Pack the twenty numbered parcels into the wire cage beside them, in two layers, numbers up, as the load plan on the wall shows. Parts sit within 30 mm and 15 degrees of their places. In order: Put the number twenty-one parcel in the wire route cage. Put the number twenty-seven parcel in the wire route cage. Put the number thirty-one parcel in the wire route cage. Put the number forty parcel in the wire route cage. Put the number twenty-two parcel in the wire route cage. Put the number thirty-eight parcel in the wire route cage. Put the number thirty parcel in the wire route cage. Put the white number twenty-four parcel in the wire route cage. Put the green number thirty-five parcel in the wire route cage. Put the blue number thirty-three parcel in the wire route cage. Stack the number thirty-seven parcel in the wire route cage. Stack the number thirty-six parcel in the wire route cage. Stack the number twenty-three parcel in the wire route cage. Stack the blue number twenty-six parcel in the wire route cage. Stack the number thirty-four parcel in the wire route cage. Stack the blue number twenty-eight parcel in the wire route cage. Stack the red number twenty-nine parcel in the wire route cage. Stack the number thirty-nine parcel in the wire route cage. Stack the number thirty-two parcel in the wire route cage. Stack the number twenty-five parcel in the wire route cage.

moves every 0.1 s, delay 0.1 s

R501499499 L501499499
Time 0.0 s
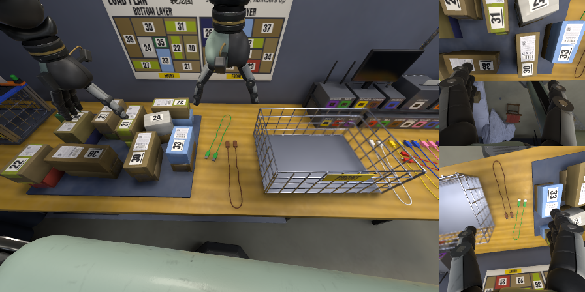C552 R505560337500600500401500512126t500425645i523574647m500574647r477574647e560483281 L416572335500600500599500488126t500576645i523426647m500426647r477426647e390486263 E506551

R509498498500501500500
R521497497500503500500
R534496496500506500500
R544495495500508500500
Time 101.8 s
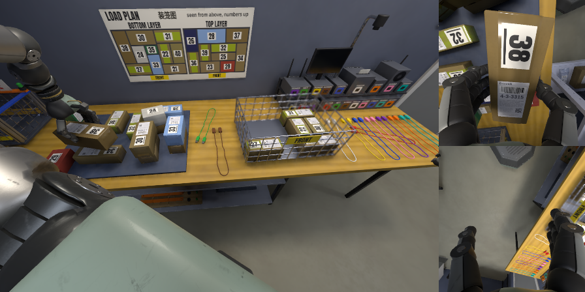C549 R614555276499600500447499585126t500425645i523574647m500574647r477574647e610486201 L370603363500600500471500404072t500547645i523457647m500457647r477457647e387503292 E529549

L540472507500529500500e520479502
L542479508500528500500e518483504
L540485507500525500500e516487506
L533491506500521499500e513491506
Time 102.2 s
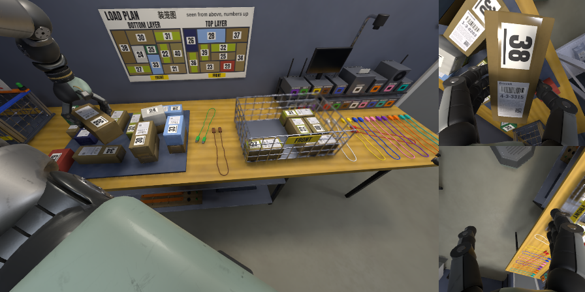C549 R614555276499600500447499585126t500425645i523574647m500574647r477574647e610486201 L387592367500600500433500426072t500547645i523457647m500457647r477457647e395495293 E529549

L525495504500515499500e509494506
L514498501500508500500
L504498499
hold
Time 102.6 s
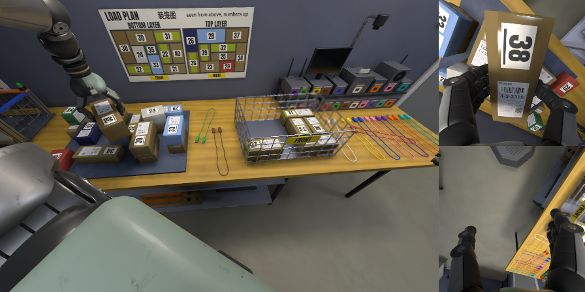C549 R614555276499600500447499585126t500425645i523574647m500574647r477574647e610486201 L396591368500600499420499440072t500547645i523457647m500457647r477457647e397493295 E529549

L499498499501500499500
L500498499
hold
hold
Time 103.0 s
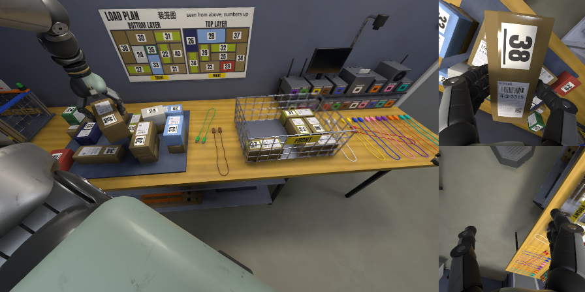C549 R614555276499600500447499584126t500425645i523574647m500574647r477574647e610486201 L396591369501600500420501440072t500547645i523457647m500457647r477457647e397493294 E529549

hold
B502498497
B508493487
B517486473
B525478459
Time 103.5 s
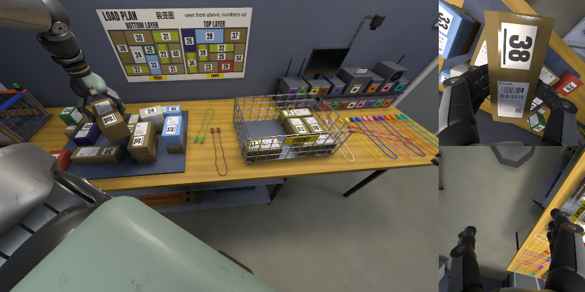C549 R614555276500600501446499584126t500425645i523574647m500574647r477574647e613486201 L397591369501600500420501440072t500547645i523457647m500457647r477457647e401493297 E529549

B532471447
B537466439
B540463433
B542460427
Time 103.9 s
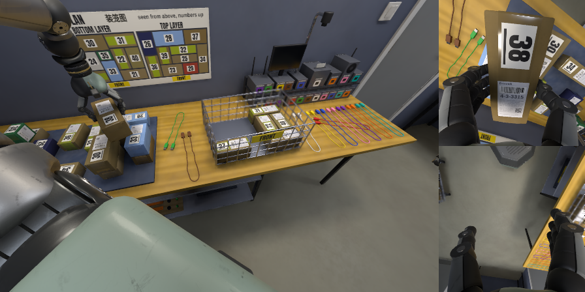C549 R614556276499600500447499585126t500425645i523574647m500574647r477574647e613486198 L397591369501600500420501440072t500547645i523457647m500457647r477457647e403493298 E529549

B541460428
B541461429
B537465436
B533469443
